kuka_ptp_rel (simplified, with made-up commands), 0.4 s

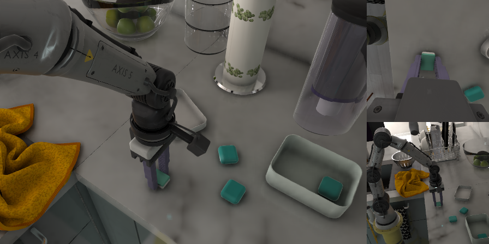R joints 40 3 17 119 0 41 -86, 235 -202 18, 0 0 -100, 72 -69 0, 25. Camera -88 -185 549, 64 -13 -75, -18 -98 1

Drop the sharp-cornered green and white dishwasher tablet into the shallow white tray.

PTP_REL {A1 -2.17, A2 3.39, A3 -4.84, A4 -9.13, A5 0.04, A6 10.58, A7 2.11}
GRIP(19.6)
